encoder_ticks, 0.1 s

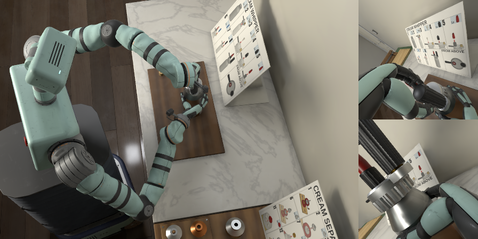R joints 35 33 -33 108 12 -28 130, 577 -36 133, 31 95 -9, 95 -31 -1, 74, tips 13 -4 105, 18 83 106, 4 83 106. L joints 130 9 -92 51 137 -132 161, 564 -72 281, 1 3 -100, -62 -78 -3, 36, tips 12 -15 104, 20 -64 105, 5 -63 105. Torso joints 183. Base. Camera 235 -810 1469, 16 45 -88, 92 -38 -3
2450,2424,1675,3278,2181,1724,3528,74,13,-4,105,18,83,106,4,83,106,3527,2155,1005,2623,3604,541,3879,36,12,-15,104,20,-64,105,5,-63,105,183,0,0,2048

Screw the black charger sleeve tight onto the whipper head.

2450,2426,1675,3279,2181,1724,3527,59,14,37,101,17,59,108,4,68,105,3527,2153,1006,2622,3604,537,3881,36,12,-15,104,20,-63,105,5,-62,105,183,0,0,2048
